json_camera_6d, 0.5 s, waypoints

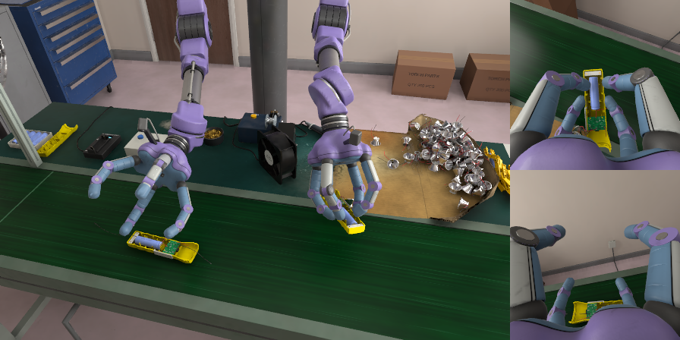R -243 82 728, -28 69 -67, -44 53 73, 144, tips 0 -82 179, 82 0 179, 0 82 179, -82 0 179. L 199 92 786, 11 99 -11, -64 -1 -77, 45, tips 0 31 174, 25 0 172, 5 -33 174, -33 5 174. Camera 661, -5 -77 -63
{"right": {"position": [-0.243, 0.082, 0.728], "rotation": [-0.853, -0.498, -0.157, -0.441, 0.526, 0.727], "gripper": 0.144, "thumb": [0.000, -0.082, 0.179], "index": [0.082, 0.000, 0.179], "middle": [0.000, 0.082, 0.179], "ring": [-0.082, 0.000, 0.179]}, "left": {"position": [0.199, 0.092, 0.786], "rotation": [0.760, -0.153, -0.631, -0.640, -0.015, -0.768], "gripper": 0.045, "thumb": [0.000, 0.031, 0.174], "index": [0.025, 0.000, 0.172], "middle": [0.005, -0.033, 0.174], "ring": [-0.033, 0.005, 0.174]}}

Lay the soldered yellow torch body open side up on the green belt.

{"right": {"position": [-0.226, 0.098, 0.722], "rotation": [-0.823, -0.401, -0.402, -0.566, 0.525, 0.636], "gripper": 0.144, "thumb": [0.000, -0.082, 0.179], "index": [0.082, 0.000, 0.179], "middle": [0.000, 0.082, 0.179], "ring": [-0.082, 0.000, 0.179]}, "left": {"position": [0.154, 0.110, 0.785], "rotation": [0.664, -0.126, -0.737, -0.747, -0.128, -0.652], "gripper": 0.030, "thumb": [0.000, 0.032, 0.174], "index": [0.025, 0.000, 0.171], "middle": [0.000, -0.026, 0.171], "ring": [-0.026, 0.000, 0.171]}}
